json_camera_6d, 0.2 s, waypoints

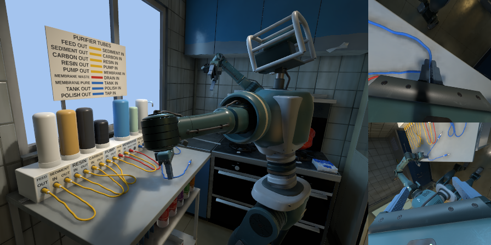R 159 -245 1090, -31 81 -50, 20 57 80, 110. L -59 227 780, 16 97 18, -9 20 -98, 5. Base. Camera 431, 4 -98 -22
{"right": {"position": [0.159, -0.245, 1.090], "rotation": [-0.930, -0.146, 0.336, 0.199, 0.570, 0.797], "gripper": 0.110}, "left": {"position": [-0.059, 0.227, 0.780], "rotation": [0.983, -0.140, -0.120, -0.091, 0.200, -0.976], "gripper": 0.005}, "base": [0.000, 0.000, 0.000]}

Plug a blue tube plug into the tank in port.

{"right": {"position": [0.159, -0.245, 1.090], "rotation": [-0.930, -0.146, 0.336, 0.199, 0.570, 0.797], "gripper": 0.110}, "left": {"position": [-0.060, 0.248, 0.774], "rotation": [0.981, -0.151, -0.121, -0.091, 0.196, -0.976], "gripper": 0.020}, "base": [0.000, 0.000, 0.000]}
